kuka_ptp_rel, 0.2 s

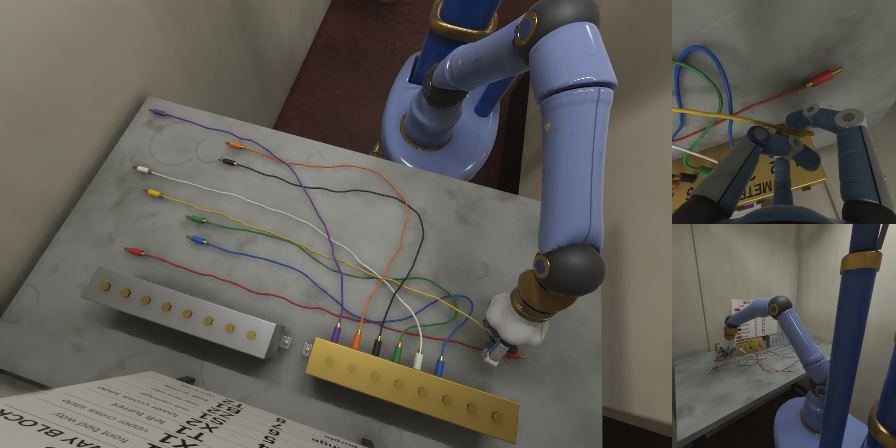R joints -28 28 -11 84 6 46 -27, 622 200 58, 36 11 -93, 67 66 34, 20, tips 0 28 101, 12 4 130, -12 4 130. Torso joints 397. Base. Camera 706 -96 676, -34 -9 -94, -30 95 2

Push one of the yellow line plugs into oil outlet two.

PTP_REL {A1 -6.51, A2 2.55, A3 -6.56, A4 -2.51, A5 -5.15, A6 2.20, A7 16.50}
GRIP(4.7)
